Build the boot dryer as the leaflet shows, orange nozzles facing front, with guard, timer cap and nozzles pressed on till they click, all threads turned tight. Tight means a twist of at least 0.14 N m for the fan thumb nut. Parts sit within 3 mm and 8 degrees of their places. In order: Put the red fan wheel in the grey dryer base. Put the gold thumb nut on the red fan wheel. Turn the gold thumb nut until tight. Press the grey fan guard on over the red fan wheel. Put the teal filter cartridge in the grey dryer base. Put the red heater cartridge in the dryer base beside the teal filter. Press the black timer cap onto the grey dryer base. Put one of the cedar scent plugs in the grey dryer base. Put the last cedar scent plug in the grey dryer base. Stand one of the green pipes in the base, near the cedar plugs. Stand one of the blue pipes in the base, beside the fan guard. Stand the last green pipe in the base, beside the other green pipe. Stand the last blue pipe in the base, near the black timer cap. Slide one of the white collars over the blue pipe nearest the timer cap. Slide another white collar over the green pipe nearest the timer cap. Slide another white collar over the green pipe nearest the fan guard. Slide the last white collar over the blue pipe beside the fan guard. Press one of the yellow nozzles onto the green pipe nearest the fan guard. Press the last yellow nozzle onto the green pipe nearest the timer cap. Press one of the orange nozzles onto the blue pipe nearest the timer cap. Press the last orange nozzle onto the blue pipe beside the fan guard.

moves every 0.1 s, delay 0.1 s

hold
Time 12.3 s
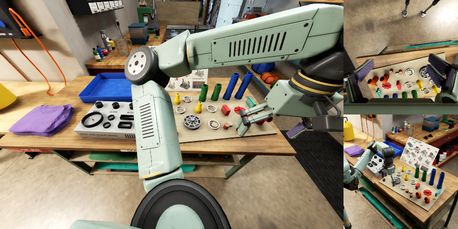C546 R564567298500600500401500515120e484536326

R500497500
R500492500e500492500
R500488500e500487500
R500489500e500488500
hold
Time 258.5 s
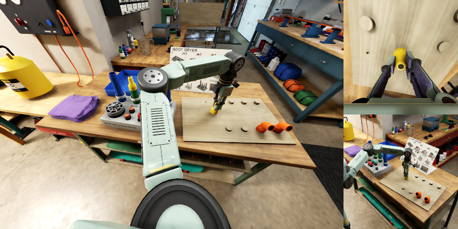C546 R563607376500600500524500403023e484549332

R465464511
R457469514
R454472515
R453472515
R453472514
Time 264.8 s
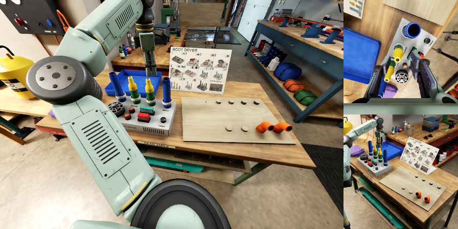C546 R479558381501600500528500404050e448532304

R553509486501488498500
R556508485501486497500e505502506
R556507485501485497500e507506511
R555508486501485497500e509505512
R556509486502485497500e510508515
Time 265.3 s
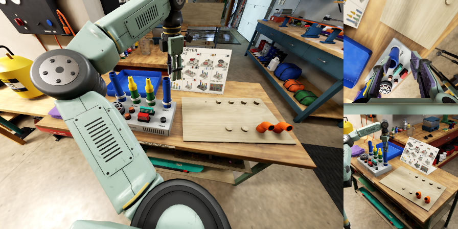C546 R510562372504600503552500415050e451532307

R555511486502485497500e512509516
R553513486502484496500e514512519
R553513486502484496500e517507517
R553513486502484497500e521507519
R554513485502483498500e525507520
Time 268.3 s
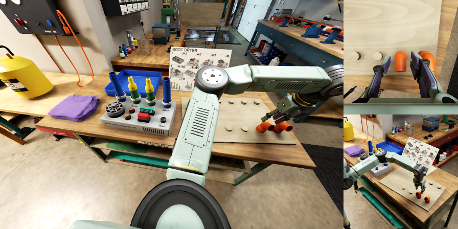C546 R620607344501597526600500497050e529552331

R500521501
R500510500
R500503499
hold
hold
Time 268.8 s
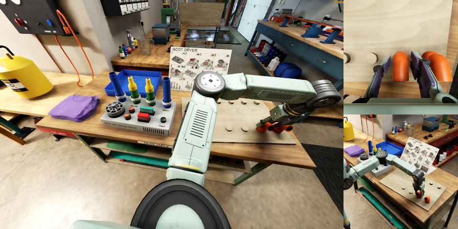C546 R620615344501597526600500497050e529555332

R500500500500500500476
hold
hold
hold
hold
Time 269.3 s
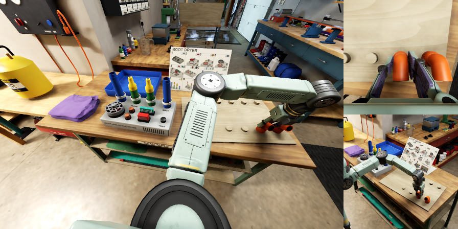C546 R620615344501597526600500497034e529555332

hold
hold
hold
R500499501500500500490
R500494501
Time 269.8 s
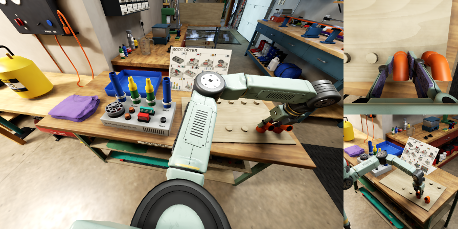C546 R620614344501597526600500497033e529555332

R500486500
R497476500
R491469502
R477466506
R462468508500501501500
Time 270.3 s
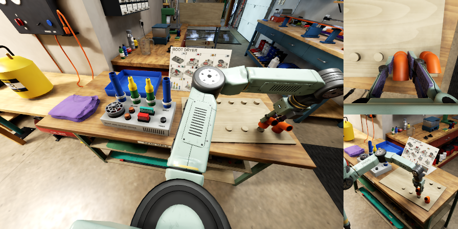C546 R615602345501596526600500497032e524548331

R453472510500502500500e454488504
R450477511499502500500e451492503
R448479512e450494501
R447479512499501501500e451492497
R447479512500502501500e451493494
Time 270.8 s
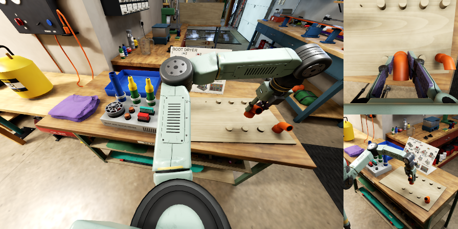C546 R589589350502597526600499494032e498543331

R448479512500502501500e452495492
R448479512500502501500
R447479512499502501500
R446479512499502501500
R446479512500502500500
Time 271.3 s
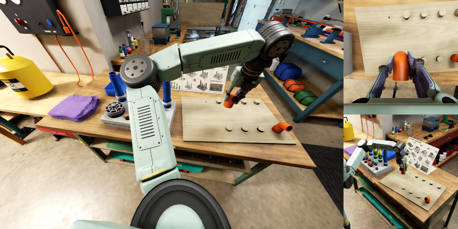C546 R559577357503597526599500489032e473541325

R448480511500502500500
R448479512500502501500
R449479512500502501500e468505484
R448479512500502501500
R447479512500502500500
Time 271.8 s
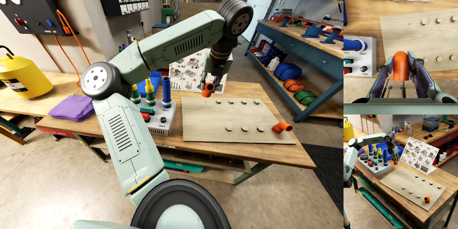C546 R532566363504596526599500485032e454543316

R447479512500502500500
R448480511500502501500
R449480511500502501500e479490474
R448479512e482488474
R449479511500501500500
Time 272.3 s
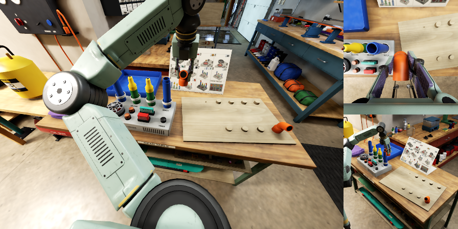C546 R507556368505597526598500482032e442541304

R457485509
R465492508
R479503505500500501500
R492511502
R498510501
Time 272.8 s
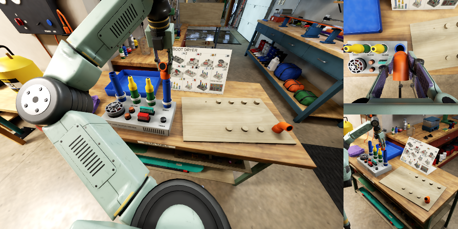C546 R492554371505597525598500481032e437543300

hold
hold
hold
R502500504499501500500
R502501509
R503501512499501501500
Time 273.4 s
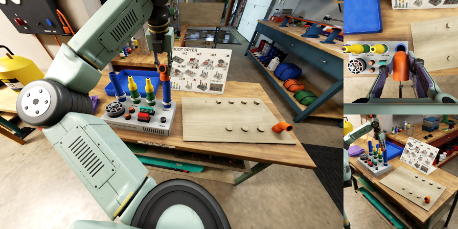C546 R492555373505597525598500480032e438543301

R503502513499501501500
R502505510
R501509507
R501511503
R501510501
